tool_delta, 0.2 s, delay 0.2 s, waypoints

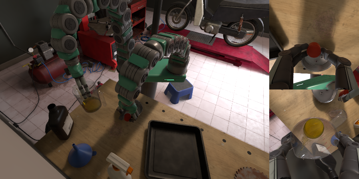R -246 532 514, 16 98 -13, 44 -19 -88, 110, tips 0 -64 146, 12 63 147, -12 63 147. L -22 652 425, -2 99 11, -91 -7 40, 30, tips 0 24 145, 12 -22 146, -12 -22 146. Camera 740, 2 72 69, 100 -2 0

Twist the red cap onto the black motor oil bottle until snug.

R529434530519488493485t500537501i500473501m500470502 L500500500501501500485t500471488i500525490m500526489
